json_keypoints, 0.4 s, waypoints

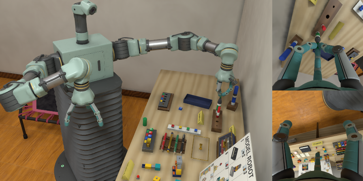R 425 -156 215, 0 0 -100, 0 100 0, 142, tips 0 -82 147, 71 41 147, -71 41 147. L 503 577 151, 0 0 -100, 26 -97 0, 4, tips 0 10 146, 9 -5 146, -8 -5 146. Base. Camera 1360 -450 944, -73 43 -53, 50 87 1
{"right": {"points": [425.0, -155.8, 335.1, 424.6, -236.8, 215.1, 424.7, -74.7, 215.1], "thumb": [0.0, -81.8, 146.7], "index": [70.7, 40.8, 146.7], "middle": [-70.7, 40.8, 146.7]}, "left": {"points": [503.2, 576.9, 270.9, 506.1, 565.1, 150.9, 500.1, 588.1, 150.9], "thumb": [0.0, 10.1, 146.2], "index": [8.7, -4.8, 146.2], "middle": [-8.4, -4.5, 146.3]}, "base": [0.0, 0.0, 0.000]}

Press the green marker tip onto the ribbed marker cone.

{"right": {"points": [425.1, -155.9, 335.0, 424.7, -236.8, 214.9, 424.9, -74.7, 215.1]}, "left": {"points": [505.4, 576.1, 263.6, 506.7, 566.1, 143.6, 501.6, 585.4, 143.6], "thumb": [0.0, -0.2, 140.8], "index": [-3.4, 2.9, 138.2], "middle": [5.1, 3.2, 137.9]}, "base": [-0.1, -0.1, 0.000]}
